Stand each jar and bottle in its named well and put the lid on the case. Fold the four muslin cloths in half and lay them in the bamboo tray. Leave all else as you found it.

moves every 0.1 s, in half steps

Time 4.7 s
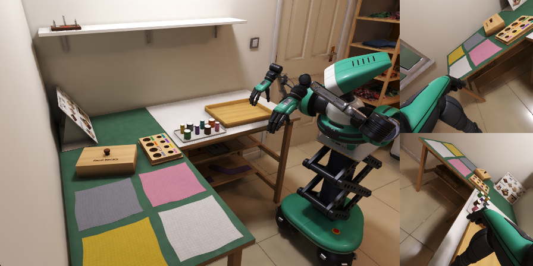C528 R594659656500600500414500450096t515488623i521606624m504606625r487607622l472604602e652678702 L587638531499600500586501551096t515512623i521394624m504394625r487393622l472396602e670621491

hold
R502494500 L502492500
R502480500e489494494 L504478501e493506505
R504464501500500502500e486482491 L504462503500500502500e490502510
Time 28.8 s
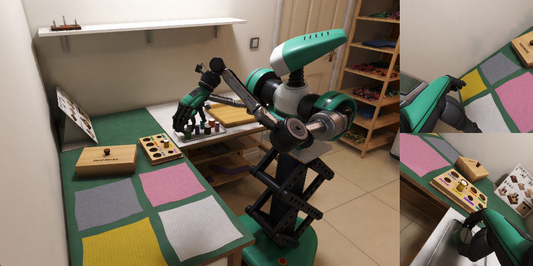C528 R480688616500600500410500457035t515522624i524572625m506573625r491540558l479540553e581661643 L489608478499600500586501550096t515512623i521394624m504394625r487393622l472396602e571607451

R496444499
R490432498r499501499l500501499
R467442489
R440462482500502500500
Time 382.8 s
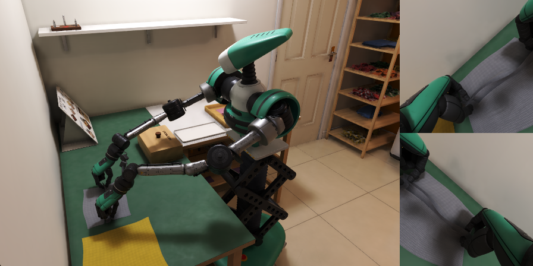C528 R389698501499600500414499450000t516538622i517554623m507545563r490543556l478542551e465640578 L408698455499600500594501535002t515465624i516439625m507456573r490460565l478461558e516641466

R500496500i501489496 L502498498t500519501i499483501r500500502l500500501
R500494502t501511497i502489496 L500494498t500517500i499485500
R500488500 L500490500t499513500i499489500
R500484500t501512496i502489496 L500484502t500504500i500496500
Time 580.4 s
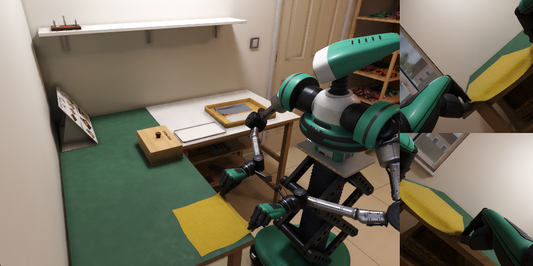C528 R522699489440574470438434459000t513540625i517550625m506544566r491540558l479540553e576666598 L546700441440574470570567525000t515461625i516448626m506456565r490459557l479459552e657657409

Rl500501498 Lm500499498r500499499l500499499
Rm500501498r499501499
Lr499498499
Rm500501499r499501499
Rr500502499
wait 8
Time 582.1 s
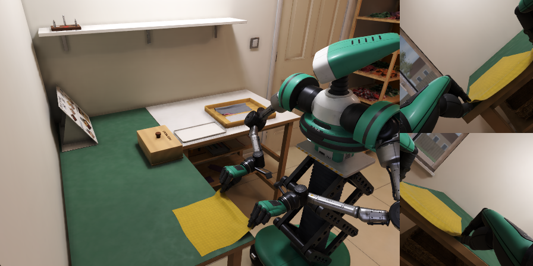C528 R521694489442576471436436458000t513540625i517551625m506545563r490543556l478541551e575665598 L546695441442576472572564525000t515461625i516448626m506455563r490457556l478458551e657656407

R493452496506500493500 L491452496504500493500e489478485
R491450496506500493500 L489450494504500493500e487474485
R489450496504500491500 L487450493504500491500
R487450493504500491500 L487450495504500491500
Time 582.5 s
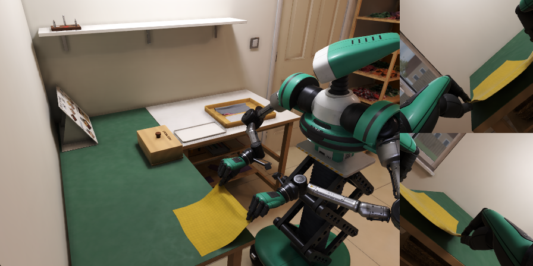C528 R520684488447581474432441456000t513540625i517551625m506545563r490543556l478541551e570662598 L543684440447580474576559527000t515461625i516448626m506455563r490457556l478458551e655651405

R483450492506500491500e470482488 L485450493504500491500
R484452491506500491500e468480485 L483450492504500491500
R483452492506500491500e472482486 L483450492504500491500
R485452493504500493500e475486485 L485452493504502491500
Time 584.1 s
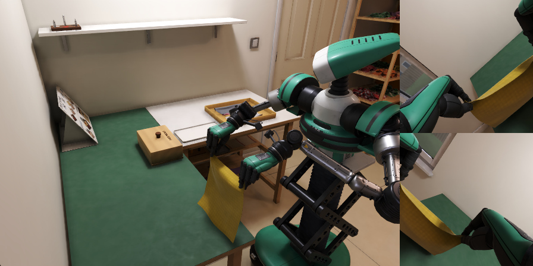C528 R510645484466592483422462450000t513541625i517550625m506545563r490543556l478541551e550648581 L534645435466592484587538530000t515461626i516448626m506455563r490457556l478458551e638634400

R493450496503500495500 L493450496503500495500
R493450496503500495500 L493450496503500495500
R493448496503498495500 L493448496501500494500e477472501
R493450496503500495500 L493448496501500494500e477470501
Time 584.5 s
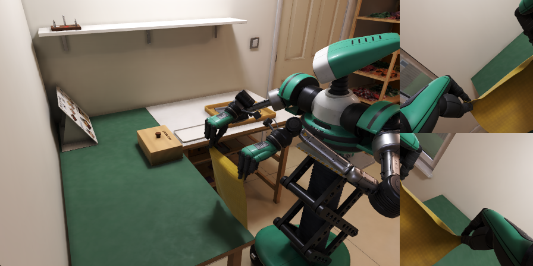C528 R508633483470594485421467448000t513541625i517550625m506545563r490543556l478541551e546643575 L532633434470594485589533531000t515461626i516448626m506455563r490457556l478458551e633629401

R495450497503500495500 L494448499503502496500
R493450496503500496500 L495450497503500496500
R493448496503500496500 L493448496503500495500
R493450496503500495500 L493448496503500495500
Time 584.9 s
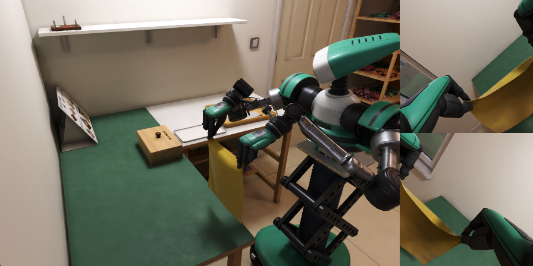C528 R507622482473596487420471448000t513541625i517550625m506545563r490543556l478541551e543637569 L531622434474596488590529531000t515461626i516448626m506455563r490457556l478458551e628623402

R493452496 L493450496501500494500
R493454496503500496500 L495456497501500496500
R496464497503500496500 L496464497503500496500
R498474500 L498474498
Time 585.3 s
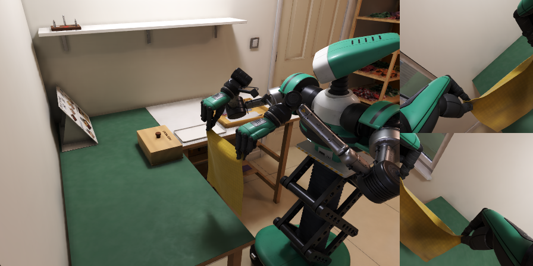C528 R506614481476596489419474447000t513541625i517550625m506545563r490543556l478541551e541631564 L530614433477597489591526532000t515461626i516448626m506455563r490457556l478458551e624619404

R498486500500500498500 L498484500
hold
R500498500
hold
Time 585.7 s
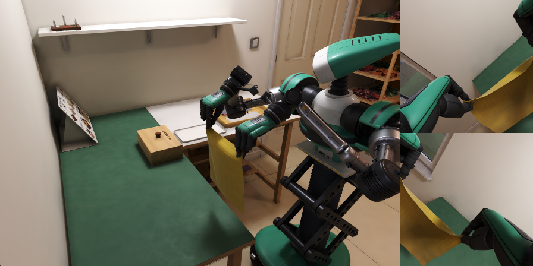C528 R506613481477597489419475447000t513541625i517550625m506545563r490543556l478541551e541629563 L529613433477597489591526532000t515461626i516448626m506455563r490457556l478458551e623618404

hold
hold
hold
hold
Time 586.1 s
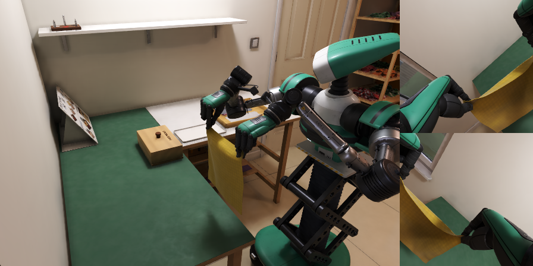C528 R506613481477597489419475447000t513541625i517550625m506545563r490543556l478541551e541629563 L529613433477597489591526532000t515461626i516448626m506455563r490457556l478458551e623618404

hold
hold
hold
hold
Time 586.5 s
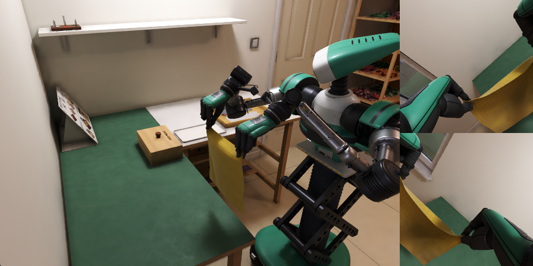C528 R506613481477597489419475447000t513541625i517550625m506545563r490543556l478541551e541629563 L529613433477597489591526532000t515461626i516448626m506455563r490457556l478458551e623618404

hold
hold
hold
hold
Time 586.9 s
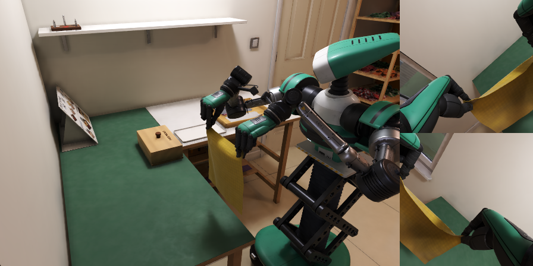C528 R506613481477597489419475447000t513541625i517550625m506545563r490543556l478541551e541629563 L529613433477597489591526532000t515461626i516448626m506455563r490457556l478458551e623618404

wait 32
B500500498
B500499493
B501498487
B502497480
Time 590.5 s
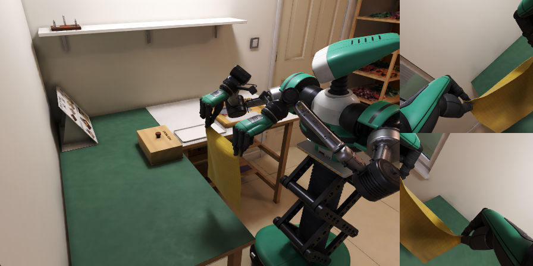C528 R505613485476597490418474449000t513541625i517550625m506545563r490543556l478541551e541629565 L527613437476597490592526529000t515461626i516448626m506455563r490457556l478458551e620618405

B503496473
B503496466
B504495460
B504494453
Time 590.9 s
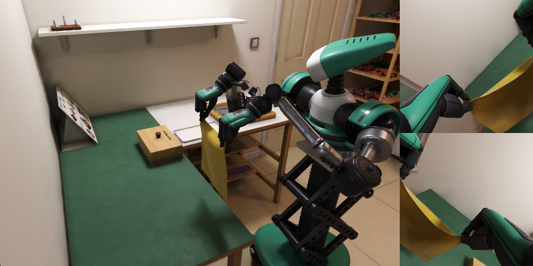C528 R499613502476597492413475458000t513541625i517550625m506545563r490543556l478541551e544629576 L516613451475597492595526520000t515461626i516448626m506455563r490457556l478458551e608618409

B505492448
B505492442
B506491437
B506491432
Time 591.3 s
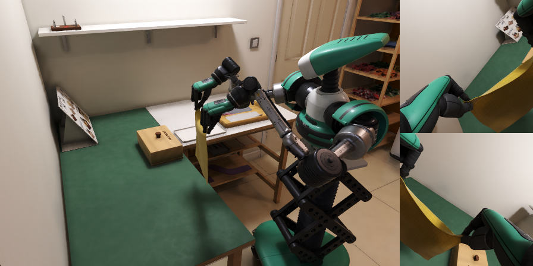C528 R495613530475597497407475474000t513540625i517550625m506545563r490543556l478541551e552629595 L502613477474597497597526503000t515461626i516448626m506455563r490457556l478458551e586618419

B506490428
B506490424
B507489421
B508489418
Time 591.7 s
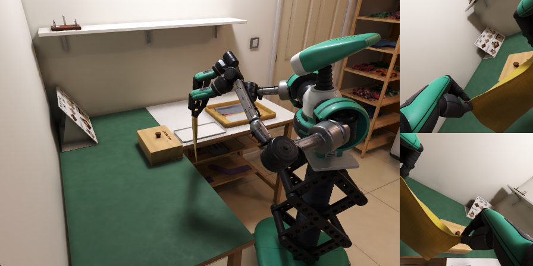C528 R496613567474597502403475495000t513540625i517550625m506545563r490543556l478541551e566629617 L492613513474597502595526481000t516461626i516448626m506455563r490457556l478458551e561618438

B508488416
B508488415
B507488414
B507488412
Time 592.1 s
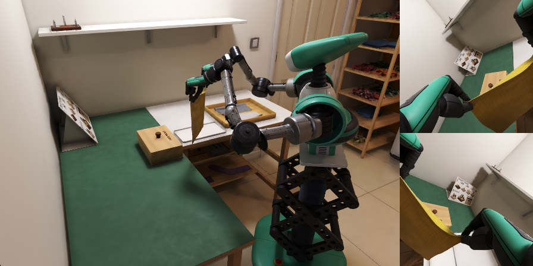C528 R505613602476597508405475517000t513540625i517550625m506545563r490543556l478541551e587629637 L489613550476597508588526461000t516461626i516448626m506455563r490457556l478458551e538618465

B508488412
B508488413
B507488415
B507488416
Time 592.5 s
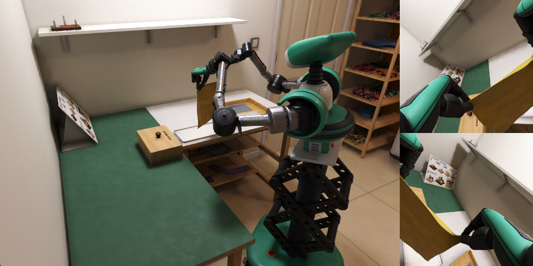C528 R529613642479597514413475543000t513540625i517550625m506545563r490543556l478541551e614629652 L499613598479597514574526437000t516461626i516448626m506455563r490457556l478458551e523618498

B508489418
B507489421
B507489425
B506490429
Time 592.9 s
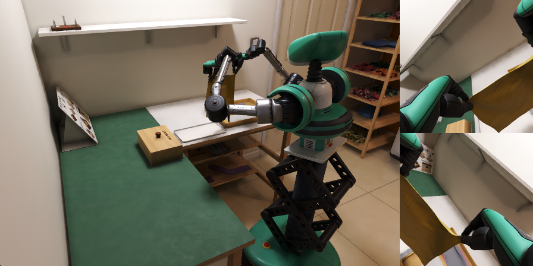C528 R552613666482597518424475560000t512540625i517550625m506545563r490543556l478541551e641629659 L514613629482597519559526424000t516460626i517448626m506455563r490457556l478458551e516618531

B506491433
L501498496500502500500 B506491437
L501498496 B506492442
B505493448
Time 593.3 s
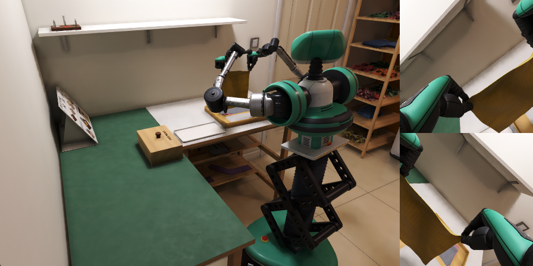C528 R580613686486597522438475574000t512540625i517550625m506545563r490543556l478541551e663629660 L535613656486597522542526413000t516460626i516448626m506455563r490457556l478458551e516618557

B504494454
B503495460
B503496467
B503496474
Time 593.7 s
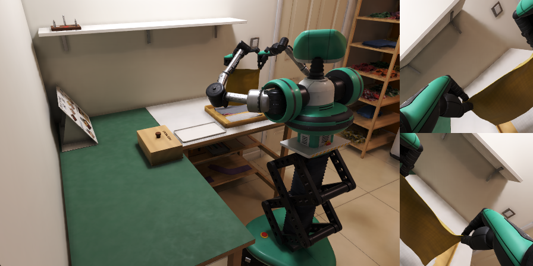C528 R596613693489597523446474580000t512540625i517550625m506545563r490543556l478541551e677629659 L548613669489597523532526409000t516460626i516448626m506455563r490457556l478458551e519618574

B502497480
B501498487
B501499494
hold
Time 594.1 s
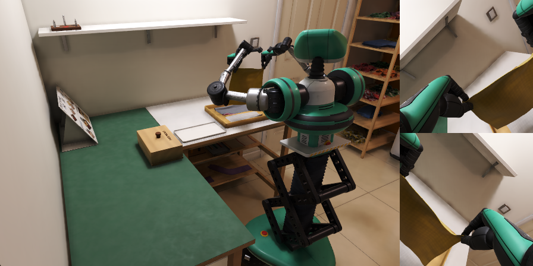C528 R601613695489597523449475582000t512540625i517550625m506545563r490543556l478541551e682629658 L552613673490597523529526408000t516460626i516448626m506455563r490457556l478458551e521618580

hold
hold
hold
hold
hold
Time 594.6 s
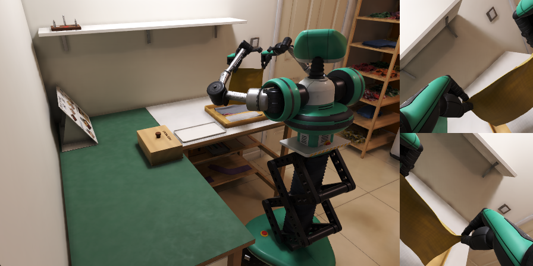C528 R601613695490597523449475582000t512541625i517550625m506545563r490543556l478541551e682629658 L552613673490597524529526408000t516460626i516448626m506455563r490457556l478458551e521618580

hold
hold
hold
hold
hold
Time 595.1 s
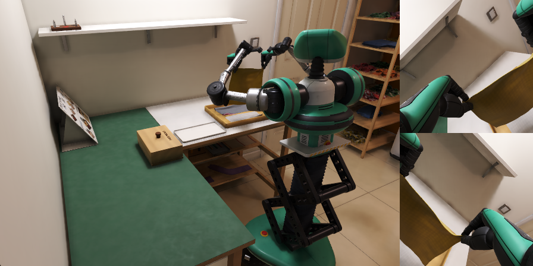C528 R601613695490597523449475582000t512541625i517550625m506545563r490543556l478541551e682629658 L552613673490597524529526408000t516460626i516448626m506455563r490457556l478458551e521618580

hold
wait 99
R502504498 L503504496
R503512496 L506512493
R505520495 L506520489
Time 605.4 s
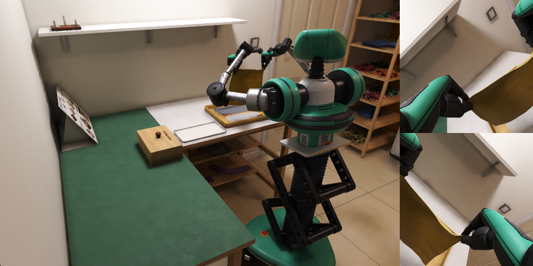C528 R601615695489597524449474582000t512541625i517550625m506545563r490543556l478541551e682630658 L553615672490597524529526408000t516460626i517448626m506455563r490457556l478458551e521618579

R506524493 L509524486
R507528493 L511528484
R507530493 L511530484
R507530493 L511530484500498500500
